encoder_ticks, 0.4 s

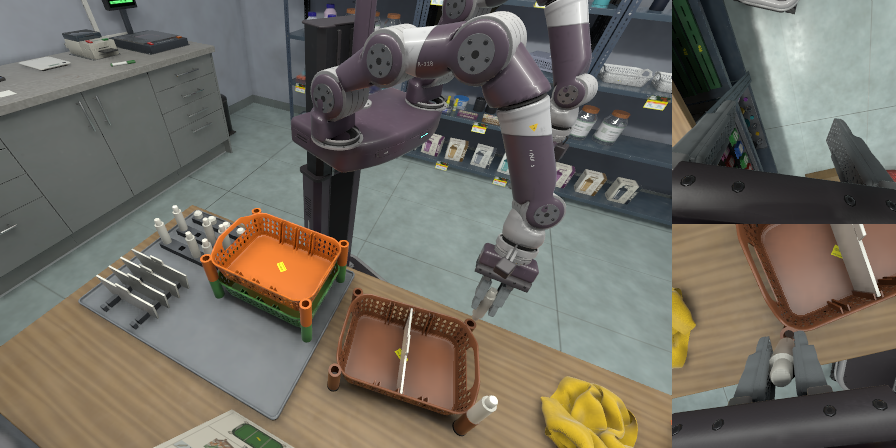R joints -7 52 11 85 -34 33 -71, 538 -198 153, 10 -29 -95, -95 -31 -1, 22. L joints -5 18 26 102 0 34 5, 425 159 252, 0 0 -100, 0 100 0, 94. Torso joints 836. Base. Camera 567 -671 680, -52 51 -68, 67 74 5
1967,2638,2179,3010,1660,2420,1235,22,1994,2250,2343,3211,2047,2437,2103,94,836,0,0,2048

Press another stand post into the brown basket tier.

1973,2642,2181,3008,1655,2414,1235,0,1994,2249,2343,3211,2047,2437,2103,94,836,0,0,2048
